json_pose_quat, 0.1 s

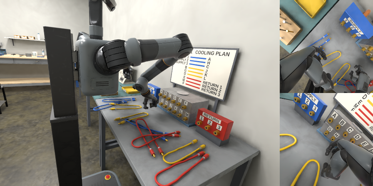R 425 28 874, 0 -1 -100, 99 10 0, 13, tips 17 26 107, 26 67 109, 6 44 75, -13 40 67. L 373 274 1057, -8 -87 -49, -6 -49 87, 30, tips 17 -15 108, 27 -78 109, 6 -44 75, -13 -40 67. Base. Camera -91 -737 1279, 46 83 -30, 88 -46 8
{"right": {"position": [0.425, 0.028, 0.874], "rotation": [0.001, 0.670, 0.742, -0.003], "gripper": 0.013, "thumb": [0.017, 0.026, 0.107], "index": [0.026, 0.067, 0.109], "middle": [0.006, 0.044, 0.075], "ring": [-0.013, 0.040, 0.067]}, "left": {"position": [0.373, 0.274, 1.057], "rotation": [0.503, 0.863, -0.046, -0.022], "gripper": 0.030, "thumb": [0.017, -0.015, 0.108], "index": [0.027, -0.078, 0.109], "middle": [0.006, -0.044, 0.075], "ring": [-0.013, -0.040, 0.067]}, "base": [0.000, 0.000, 0.000]}

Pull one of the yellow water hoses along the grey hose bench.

{"right": {"position": [0.424, 0.031, 0.869], "rotation": [0.001, 0.671, 0.742, -0.003], "thumb": [0.018, 0.026, 0.107], "middle": [0.006, 0.043, 0.075], "ring": [-0.013, 0.041, 0.067]}, "left": {"thumb": [0.017, -0.014, 0.108], "index": [0.026, -0.078, 0.109], "ring": [-0.013, -0.041, 0.066]}}
